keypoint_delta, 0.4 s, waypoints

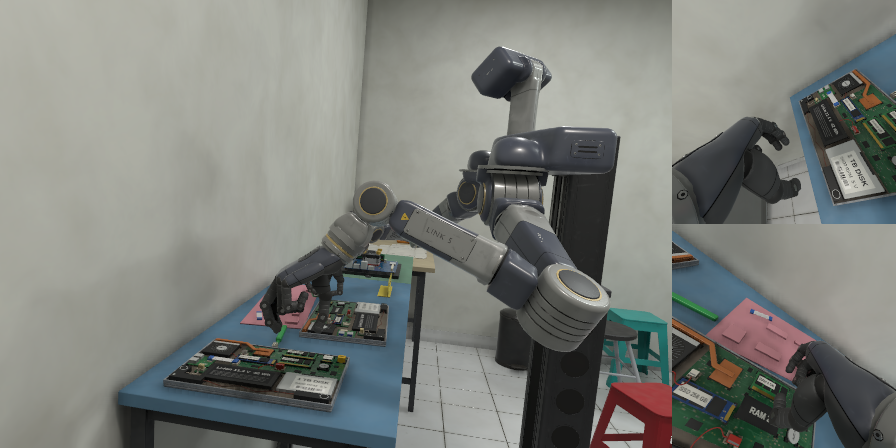R -12 356 1278, -1 99 -10, -99 0 14, 20, tips 17 23 107, 17 71 108, 7 44 74, -10 41 65, -21 39 60. L -47 251 729, 0 100 0, 100 0 2, 52, tips 15 -13 124, 24 -80 125, 7 -80 125, -10 -40 66, -22 -39 60. Base. Camera 404, 1 11 99, 100 -7 0

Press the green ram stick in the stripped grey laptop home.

R500500500515500498484500502t547572473i507570492m498603534r492585544l484557539 L500500500504500500495500500t500501500r500500500l500499500 B500500500
